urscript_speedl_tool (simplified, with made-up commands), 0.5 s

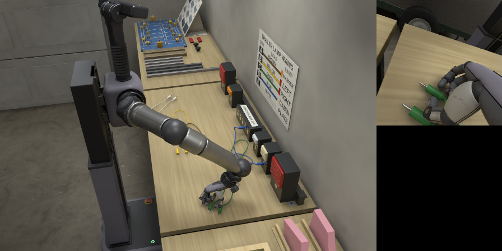R 50 1021 875, -11 92 -38, -94 2 34, 11, tips 14 22 91, 15 56 91, 6 37 62, -9 34 55. Base. Camera 1845, -2 59 81, 100 4 0

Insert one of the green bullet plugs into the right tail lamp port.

speedl(in_tool([0.003, -0.005, -0.004, 0.00, -0.01, -0.01]), a=5)
rq_move(234)
set_thumb([0.002, -0.008, -0.001])
set_index([-0.001, 0.001, -0.001])
set_middle([0.000, 0.000, 0.000])
set_ring([0.000, 0.000, 0.000])
set_base([0.000, 0.000, 0.000])
